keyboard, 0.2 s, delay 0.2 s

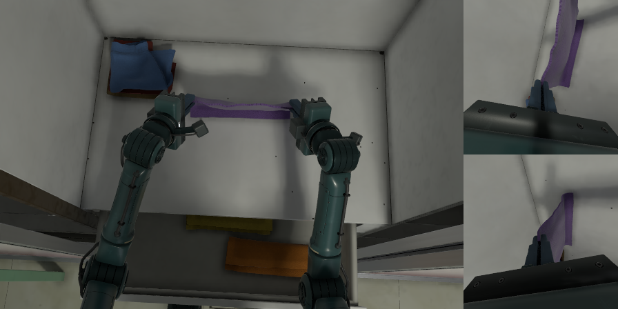R 152 936 375, -27 63 73, -3 75 -66, 3. L -84 929 383, 33 62 71, -3 76 -65, 3. Base. Camera 1916, 1 96 27, 100 -1 0

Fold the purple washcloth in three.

R> a1 f16 s16 x1 L> a1 f14 s16 x3
